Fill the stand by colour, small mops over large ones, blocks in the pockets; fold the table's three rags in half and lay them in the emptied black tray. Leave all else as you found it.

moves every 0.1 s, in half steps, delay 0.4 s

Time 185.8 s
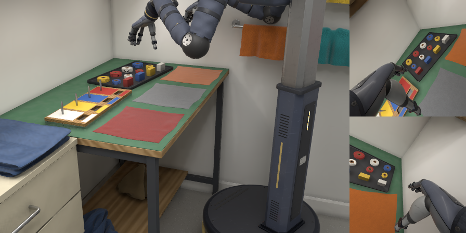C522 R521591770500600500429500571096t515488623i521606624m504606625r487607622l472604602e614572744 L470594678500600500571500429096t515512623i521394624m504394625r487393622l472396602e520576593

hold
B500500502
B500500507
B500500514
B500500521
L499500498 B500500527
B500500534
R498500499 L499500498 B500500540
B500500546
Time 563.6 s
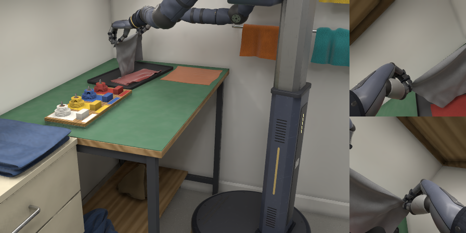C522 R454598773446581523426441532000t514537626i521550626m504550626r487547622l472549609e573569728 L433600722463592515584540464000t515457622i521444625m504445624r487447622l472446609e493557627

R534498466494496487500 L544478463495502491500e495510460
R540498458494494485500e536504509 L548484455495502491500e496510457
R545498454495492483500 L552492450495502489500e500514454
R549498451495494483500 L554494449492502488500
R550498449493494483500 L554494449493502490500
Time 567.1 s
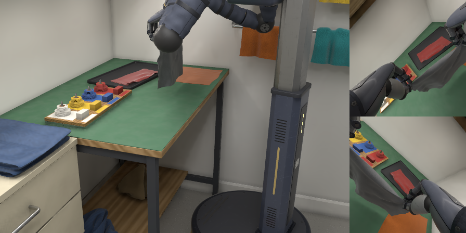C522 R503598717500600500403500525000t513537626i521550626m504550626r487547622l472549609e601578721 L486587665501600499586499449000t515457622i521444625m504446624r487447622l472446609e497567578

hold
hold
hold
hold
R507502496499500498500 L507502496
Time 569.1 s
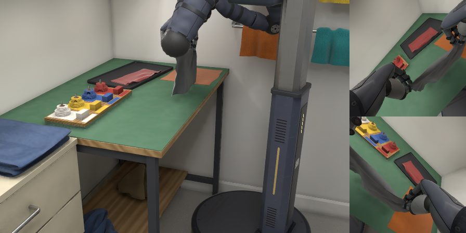C522 R521606706514599497404515523000t513537626i521551626m504550626r487547622l472549609e613578717 L503593655513599492584484447000t515457622i521444625m504446624r487447622l472446609e503569571

R515510494 L515508494
R513508494499500498500 L512506497499500498500
R509506495499500498500 L510506497
R506506498 L505506496
R500510500501500502500 L499510498501500502500
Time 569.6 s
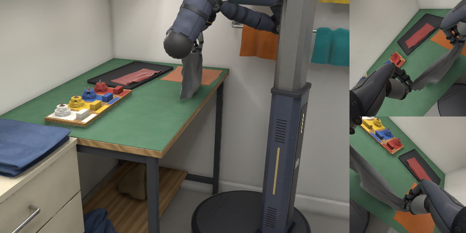C522 R527609703518598496404518522000t513537626i521551626m504550626r487547622l472549609e618578716 L509595652516598490583481448000t515457622i521444625m504446624r487447622l472446609e506570569

R494516502502500506500 L494516502503500503500
R490520503503500510500 L488522503504500507500
R488522503503500512500 L484524502505500509500
R487524504502500514500 L481526505505500509500
R485526506502500516500 L477528507507500509500
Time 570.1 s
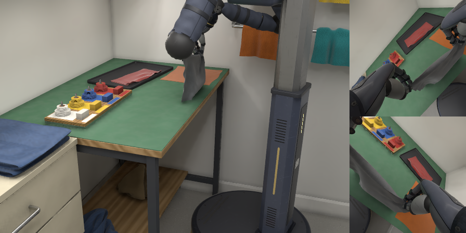C522 R528611703517598496404518522000t513537626i521551626m504550626r487547622l472549609e619578715 L510597652515598490583482448000t515457622i521444625m504446624r487447622l472446609e507570568

R483524507505502517500 L475526507507502510500
R481522507505502517500 L473524508507502510500
R481522505505502517500 L471522508507502510500
R477520508504502520500 L469522509507502510500
R477518507504502520500 L469522509507500510500
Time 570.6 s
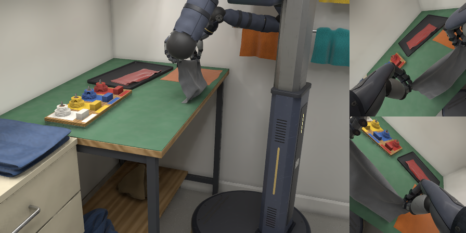C522 R523618705503600499403504523000t513537626i521550626m504550626r487547622l472549609e624577713 L504605654506600495584492446000t515457622i521444625m504446624r487447622l472446609e508569563

R479518508505502519500 L469522509507500510500
R479518508505502519500 L469520509507502510500
R479516508505500519500 L469518509507502509500e491494496
R479514506505500517500 L469518509507500509500e491494498
R481512507504502515500 L469516509504500507500
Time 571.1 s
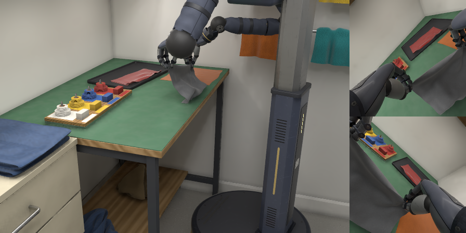C522 R516624707486599503404486525000t513537626i521550626m504550626r487547622l472549609e626577709 L495611657497600502584504445000t515457622i521444625m504446624r487447622l472446609e508567561

R483508507504502513500 L473514508504502507500
R487508504503502512500 L479512508504502505500
R488506503503500512500 L483510505504500505500
R492506502503500510500 L485506504
R494504502502500506500 L488506503503500503500
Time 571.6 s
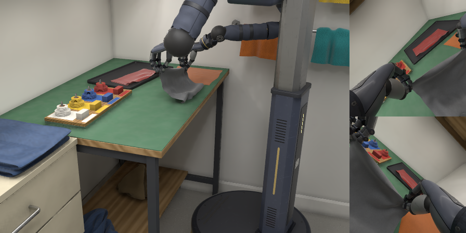C522 R510627709472596508408471525000t513537626i521550626m504550626r487547622l472549609e626578704 L486616659490599507582512444000t515457622i521444625m504446624r487447622l472446609e506566561

R495504504501500504500 L492504502
L496502501
hold
hold
hold
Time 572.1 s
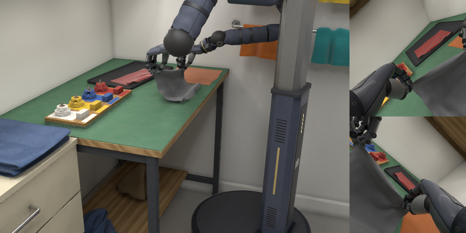C522 R508629709465593510410464524000t513537626i521550626m504550626r487547622l472549609e626579701 L483618661486599509582516444000t515457622i521444625m504446624r487447622l472446609e506566561

hold
hold
R496506501501502504500 L494506502501500502500
R492512502502502506500 L488514503
R494516502502500508500 L485520504503500503500
R496518501502500508500 L485524504
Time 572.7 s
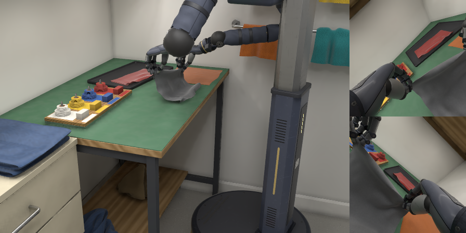C522 R508629710465593510410463524000t513537626i521550626m504550626r487547622l472549609e626579701 L482618661486599509582516445000t515457622i521444625m504446624r487447622l472446609e506567561

R506522498 L490528503503500503500
R513524496501500502500 L496532501
R515524496501500502500 L503534497501500504500
R517522495501500502500 L507534496
R519520495501500502500 L512534497502500501500e509506502
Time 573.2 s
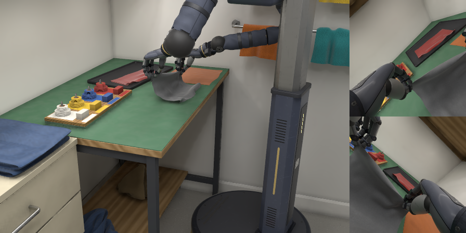C522 R506633710460591511413458524000t513537626i521550626m504550626r487547622l472549609e625580696 L479623662484598511581519445000t515457622i521444625m504446624r487447622l472446609e506567562

R521520494 L513532496e511506501
R521518494 L513530494501500502500e515506500
R523516493 L517530493501500502500
R521514492 L519530493501500502500
R519514495 L519528495
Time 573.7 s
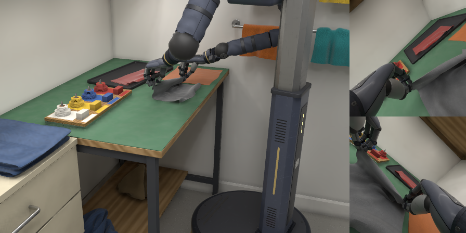C522 R511639708458590512413457524000t513537626i521551626m504550626r487547622l472549609e627579690 L481632661482598512581522445000t515457622i521444625m504446624r487447622l472446609e510569563

R515510496 L517524495
R513508496 L517520493
R513508496 L515514494
R512506497 L513512496
R508504498 L510510497
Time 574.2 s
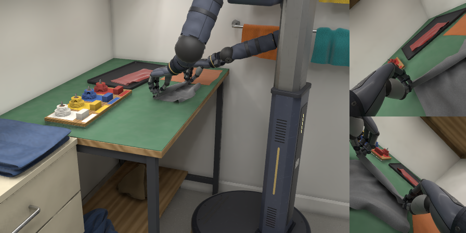C522 R516643707458590512413457524000t513537626i521551626m504550626r487547622l472549609e629578685 L485640660481597513580523445000t515457622i521444625m504446624r487447622l472446609e514572563

R506504498 L506506498
R504502499 L504504499
hold
hold
hold
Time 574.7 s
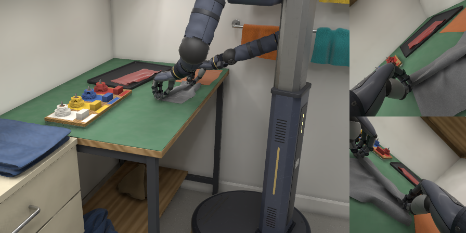C522 R519644706458590512413456524000t513537626i521551626m504550626r487547622l472549609e631577683 L489644659481597513580523445000t515457622i521444625m504446624r487447622l472446609e518573563

hold
R492500502 L490498503501500502500
R485500506 L483498505
R477500508 L477498508502500501500
R474500510 L473498508
R474500510 L471500508501500502500
R474500510 L471500508501500502500
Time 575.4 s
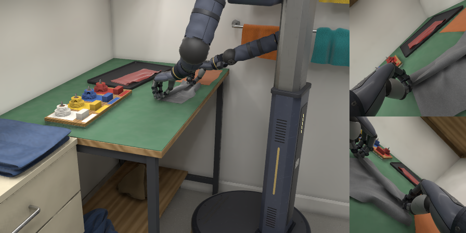C522 R518644706458590512413457524000t513537626i521551626m504550626r487547622l472549609e631577683 L488644659480597513580524445000t515457622i521444625m504446624r487447622l472446609e518573563

R473500508 L472498510501500504500e482498509
R471498508 L473498508
R474500510 L473500508502500501500
R474500510 L471500508502498501500
R473500508 L472500510
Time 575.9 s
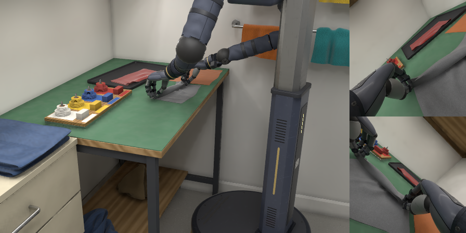C522 R512644708458590512413457524000t513537626i521551626m504550626r487547622l472549609e626580686 L481643661479597515580526446000t515457622i521444625m504446624r487447622l472446609e515573565

R473502508 L472500510501498502500
R474502510 L474502510501498502500
R474500510 L474502510501498502500
R476500509 L474502510501498502500
R479502508 L477500507502498501500
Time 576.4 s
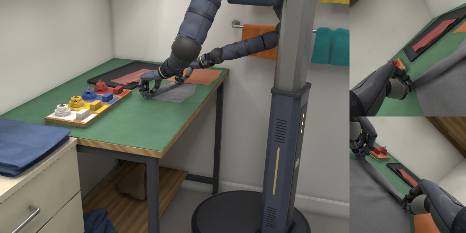C522 R504644711458590512413457524000t513537626i521551626m504550626r487547622l472549609e619582689 L473643664477596515580528447000t515457622i521444625m504446624r487447622l472446609e512573568

R483502507 L481502505
R485500504 L485500506501498502500
R488500503 L488500503
R492502502 L490500503
hold
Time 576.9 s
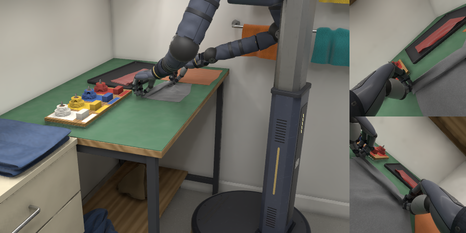C522 R498645713458590512413457524000t513537626i521551626m504550626r487547622l472549609e613583692 L466644666475596516580530448000t515457622i521444625m504446624r487447622l472446609e510573572

R498500501
hold
R499500502
R501500502
R507500496 L505500496
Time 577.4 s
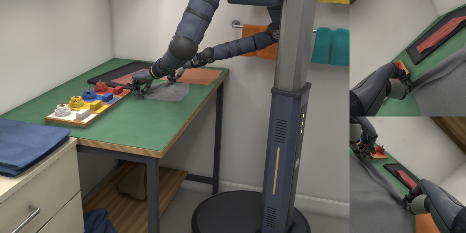C522 R496645713458590512413457524000t513537626i521551626m504550626r487547622l472549609e611583693 L464644667474595516581530449000t515457622i521444625m504446624r487447622l472446609e509573574

R516502491 L513498494
R524502489 L519496493
R528502488 L521496492e503496489
R530500487 L523498492
R531502485 L521498492
R529502486 L519498493
R526500489 L517496493
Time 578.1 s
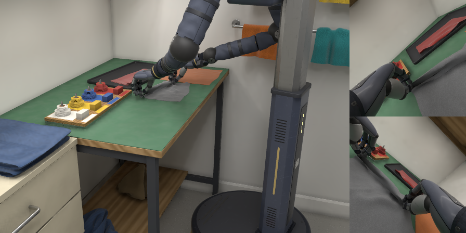C522 R498645712458590512413457524000t513537626i521551626m504550626r487547622l472549609e613583691 L466643666474595516581530449000t515457622i521444625m504446624r487447622l472446609e511573572

R520502490 L514498492
R517502493 L511498495
R513502494 L508498498
R509502495 L506500498
hold
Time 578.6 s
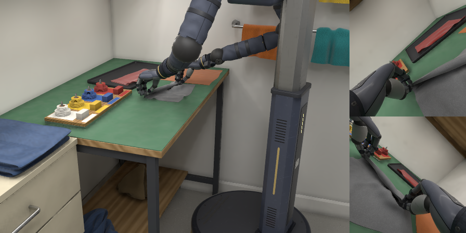C522 R506645708458590512413456524000t513537626i521551626m504550626r487547622l472549609e620581687 L472643664474595516581530449000t515457622i521444625m504446624r487447622l472446609e512573569

hold
hold
hold
hold
R498494501 L496498501
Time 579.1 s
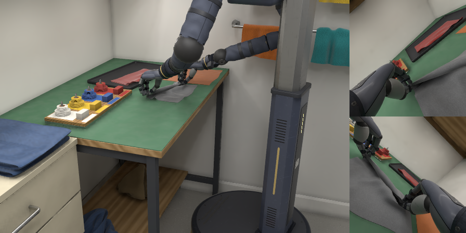C522 R509645707458590512413456524000t513537626i521551626m504550626r487547622l472549609e622580685 L474642663474595516581530449000t515457622i521444625m504446624r487447622l472446609e513573568

R494486502 L490496503
R485486506 L487498504
R480492510e489504528 L485500504
R476496511e483506528 L485502504
R476498511e480506518 L485500504
R476500509e479504512 L485500504
R476500509e479504512 L485502504
R476500509e478504510 L487502504
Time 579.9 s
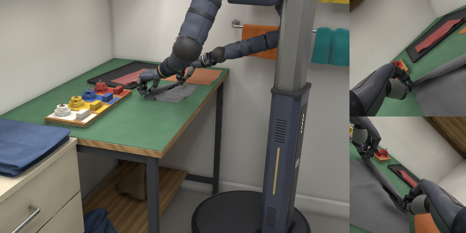C522 R506642708458590512413457524000t513537626i521551626m504550626r487547622l472549609e621581688 L471642664474595516581530449000t515457622i521444625m504446624r487447622l472446609e512573569

R477500508e478504510 L487500506
R477500508e478502510 L489500505
R477502508e478502510 L490502503
R479500508e481502507 L492502502
R485500506e485502506 L492500502
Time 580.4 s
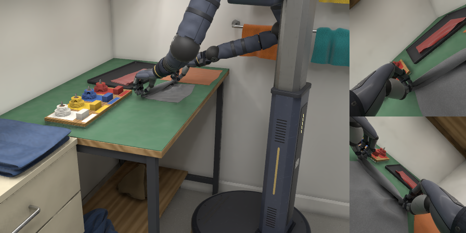C522 R500642711458590512413457524000t513537626i521551626m504550626r487547622l472549609e615582692 L467642665474595516581530449000t515457622i521444625m504446624r487447622l472446609e510573571

R489500505e489502505 L494498502
R492500502e491502505 L496500501
R496500501e496500501 L498500501
Re498500501
hold
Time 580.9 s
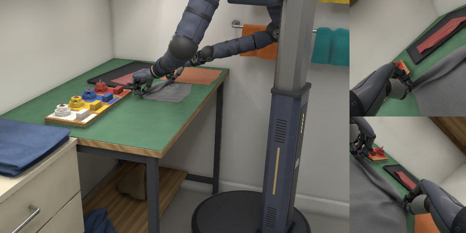C522 R494643713458590512413457524000t513537626i521551626m504550626r487547622l472549609e610583695 L464643666474595516581530449000t515457622i521444625m504446624r487447622l472446609e509573572

hold
R504500499498500494500 L502500499499498496500
R509504495496500487500 L504502499495494491500
R513504494495500483500 L506504500493492490500
R515504494495500481500 L508504500492492488500
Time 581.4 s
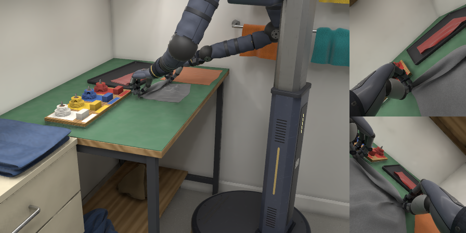C522 R493643713458590512413457524000t513537626i521551626m504550626r487547622l472549609e609583695 L464643666474595516581530449000t515457622i521444625m504446624r487447622l472446609e509573572

R517506493494500479500 L510504497492492488500
R517504493494498479500 L510504497492490488500
R515504494494498479500 L510504497494490487500
R513504496495500481500 L508504498494492487500
R513504494495500481500 L508504498494494487500e490496509
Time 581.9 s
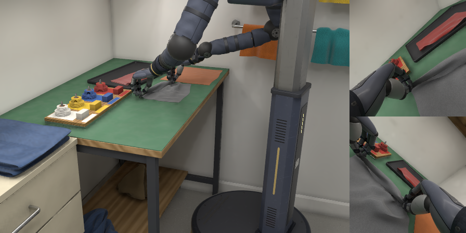C522 R496644712471595508408470526000t513537626i521551626m504550626r487547622l472549609e610582702 L466644666482598510586520453000t515457622i521444625m504446623r487447622l472446609e508573574

R513504496495500483500 L510504497495494489500e490496507
R512504497496500485500 L508504498495494491500
R512504497496500487500 L506502498496496493500
R508504498497500488500 L504502499496498495500
R506504498498500492500 L504502499496498495500
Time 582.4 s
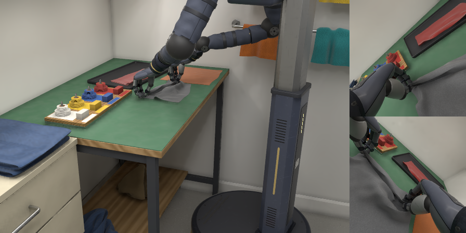C522 R501644710489599503404488526000t514537626i521551626m504550627r487547622l472549609e608581709 L468645665493600504591508459000t515457622i521444625m504446624r487447622l472446609e507573577

hold
R504504499499500498500
hold
hold
R502502499t503520493
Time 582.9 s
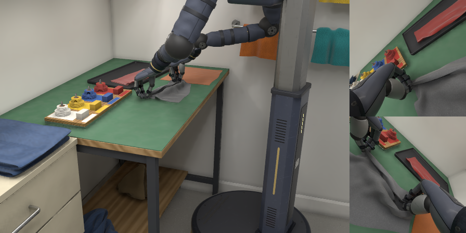C522 R503645709498600500404498526000t514537626i521551626m504550626r487547622l472549609e606581712 L470645664499600500592501462000t515457623i521444625m504446624r487447622l472446609e506573578

Rt503516495i499492497m500495498r500502500l500502500
R501500502t502503498i500504500m500506499r500508500l499509500
Ri500502500m500503499l500508500
R500496500t501493499i500511499m501512499r500510500l500513500
R500492500t501497500i499505499m500505500r500505500l501504500
R500492500t501489500i499513498m500510500r500509499l500509500
R502492499t500496500i500504500m500503500r500505500l500503500
R502492499t500493500i500506501m500506500r500508500l500507500
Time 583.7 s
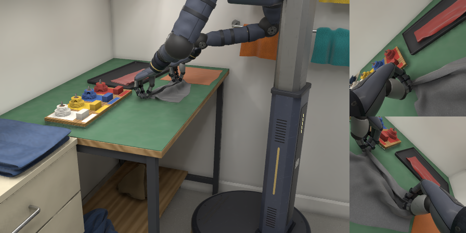C522 R503645709499600500404499526000t514539625i521554626m504553626r487553622l472556609e606580712 L470645664499600500592501462000t515457623i521444625m504446624r487447622l472446609e506573578

R502494499i500502501m500504500r500506500
R502494499t500495500i500504500m500505500r500506500l500506500
R502492499t500497500l500503500
R504492499t500495500i500505500m500506500r500505500l500506500
R504494501499500498500t500497500i500503500m500503500r500503500l500503500
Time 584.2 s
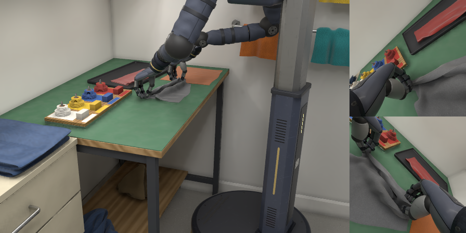C522 R504643709499600500404499526020t515529624i521565625m504564625r487563622l472566610e607580712 L470645664499600500592501462000t515457622i521444625m504446624r487447622l472446609e506573578

R504496501t500493500i500507500m500507500r500507500l500507500
R504496501t500497500i500503500m500503500r500503500l500503500
R506496500499500498500t500491500i500509500m500509500r500509500l501508500
R506498500t500497500i500503500m500503500r500503500l500503500
R506500498t500490500i500509500m500509500r500509500l501506500
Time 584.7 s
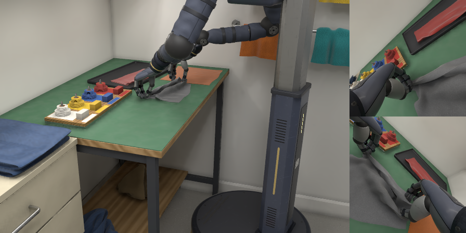C522 R504641709499600500404499526033t515523624i521571625m504571625r487572622l472574610e607580713 L470645664499600500592501462000t515457622i521444625m504446624r487447622l472446609e506573578

R506504498t500497500i500502500m500502500r500502500l500502499
R502504501t500491500i500508500m500508500r500508500l500508499
R502506501
hold
hold
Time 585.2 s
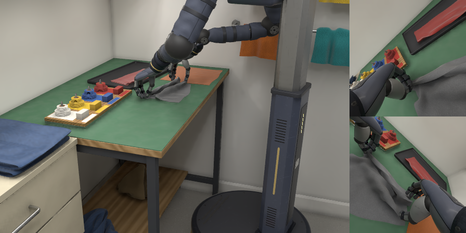C522 R506640709500600500404500526050t515514624i521580626m504580625r487580622l472582610e609580713 L470645664499600500592501462000t515457622i521444625m504446624r487447622l472446609e506573578

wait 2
Rt500495500i500507498m500503499r500501500
Rt499481498i500521494m500514497r500508499l500503499
Rt500468490i500529490m500526493r500522495l499512495
Rt500467484i500533484m500533487r500534488l498526485
Rt499477485i500522487r500532485l498529478
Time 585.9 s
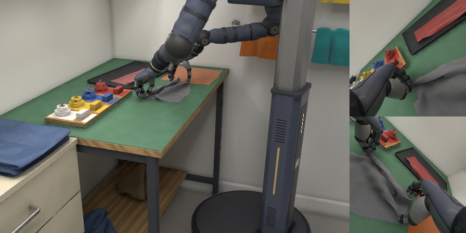C522 R507641709500600500404500526067t515506624i521588625m504588625r487588622l472590609e609580713 L470645664499600500592501462000t515457622i521444625m504446624r487447622l472446609e506573578

Rt500489491m500515491
Rt501495495m500508494r500509493
Rt501499497l499504495
Rt500504503i500495504m500496504r500495504l501496504
R499500498t500504504m500496504r500495504
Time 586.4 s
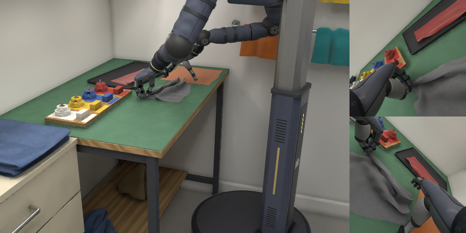C522 R507641709500600500404500526096t514467610i521628608m504624612r487626609l470618591e609580713 L470645664499600500592501462000t515457622i521444625m504446624r487447622l472446609e506573578

R499500498500502500500t500507507i500492507m500492507r500492507l502495506
R499502496t500510507i500491507l501496504
R499502496t500510506m500492506r500492506l500495505
R501502496500502500500t500508504i500489507m500488508r500488508
R501502496t500505503m500488508r500488508l500493506
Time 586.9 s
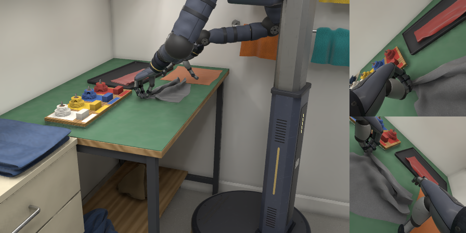C522 R506641709500600500404500526096t515467609i521626610m504626612r487627608l471618591e609580713 L470645664499600500592501462000t515457622i521444625m504446624r487447622l472446609e506573578

R498502494500502500500t500504503i500489507m500487506r500488506l500490507
R498502494500502500500t500505504i500489505m500487503r500487503l500490506
R501502496500504500500t500507504i500489503m500488501r500488501l500490506
R499502496t500510504i500491501m500495500r500495500
R499502496t500514503i500494500m500496500r500496500
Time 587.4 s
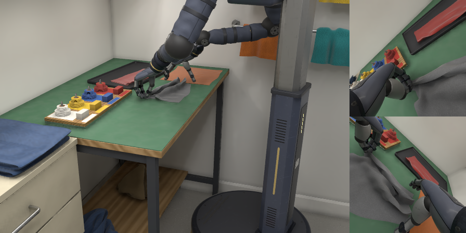C522 R506642708500600500404500528096t515480618i521612621m504612623r487613619l472611598e609580711 L470645664499600500592501462000t515457622i521444625m504446624r487447622l472446609e506573578

R499502496500502500500t500504501i500499500m500499500r500497500l501498501
R499500496t500507502i500495501m500495500
R499500496t500502500i500499500m501500500
Rt500506501i500496500m500499500
Rt500509501i500495500m500499500
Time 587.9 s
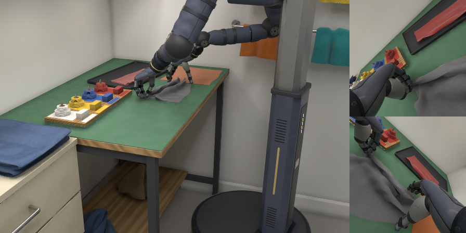C522 R506643707500600500405500530087t515495625i521596625m504597625r487597622l472597606e608581709 L470645664499600500592501462000t515457622i521444625m504446624r487447622l472446609e506573578

Rt500499499i500501500m499500500
R500500500t500501500i500500501m500498500
Rt500496499i500504500m500501500
hold
R500502500m500501500
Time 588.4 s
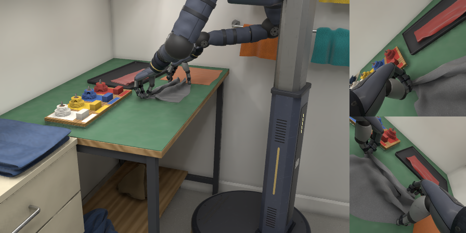C522 R506643706500600500405500531078t515500626i521591625m504595625r487596622l472597606e608581708 L470645664499600500592501462000t515457622i521444625m504446624r487447622l472446609e506573578

R500506500
R500510500
R500512500
R500510500
R500508500
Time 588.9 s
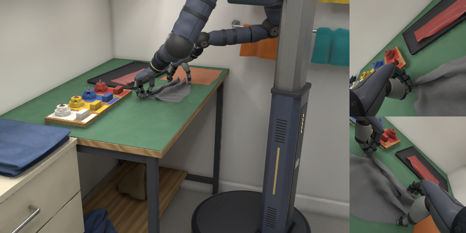C522 R506643706500600500405500531081t515498625i521595626m504595625r487596622l472597606e608581708 L470645664499600500592501462000t515457622i521444625m504446624r487447622l472446609e506573578

R499506498
R499506498
R500504500t500497500i500503500m500503500r500503500l500502499
Rm501504500
R500502500t500495500i500505500m501508500r500505500l500504498
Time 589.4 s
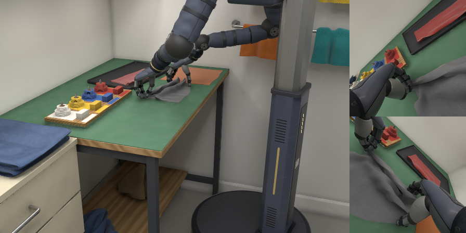C522 R506646706500600500405500531082t515498625i521595626m504595625r487596622l472597606e608581708 L470645664499600500592501462000t515457622i521444625m504446624r487447622l472446609e506573578

R498502501t500496499m501508500
Rt500494499i500504500m500509500r500505500l499505498
R498504501m500508499
R496504501i500503499m500508499r500504500l500503498
Rt500498500i500504499m500508500r500504500l500503498
R498504501t500496498i500508496m500509498r500506498l500505497
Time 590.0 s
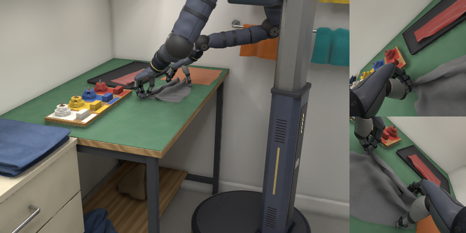C522 R506646706500600500405500531092t515493624i521601626m504600625r487601622l473599605e607581708 L470645664499600500592501462000t515457622i521444625m504446624r487447622l472446609e506573578

R498504501t500496498i500507496m500508498
R498504501i500504498
R498504501t500495498i500504498m499505497r500503498l500503498
R498504501t501498499i500501500m499501498r500502499l500502499
R498504501t500494497i500504498m499504496r500505497l500504497
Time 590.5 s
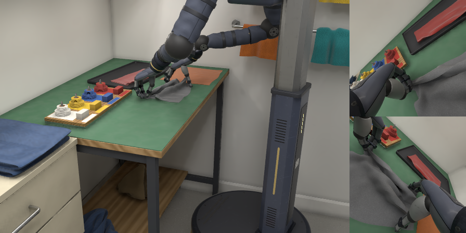C522 R505646706500600500405500531096t515487623i521606624m504611624r487608621l472605602e607581708 L470645664499600500592501462000t515457622i521444625m504446624r487447622l472446609e506573578

R498504501t501499499i500501500m500500499r500501500l500501499
R498504501t501494496i500506496m500504496r500505496l500505496
R496504501t501494495i500507494r500506496l500506495
R496506501t498492495i500509492m501504496r500507495l500506495
R496504501t499496497i500507495l500504496
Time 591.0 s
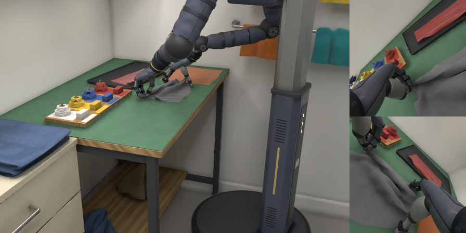C522 R504647706500600500405500531096t515482620i521612621m504617620r487613618l472610599e606582708 L470645664499600500592501462000t515457622i521444625m504446624r487447622l472446609e506573578

R499504502t500496497m500503497r500504497l499504496
R499506502t501495497i500504498m500505496r500506495l499505495
R498506501t500496497m500506496
R498504501t500496496i500504496m500507494r500505496l499505495
R498506501t500496496i500504497r500504497l499503496
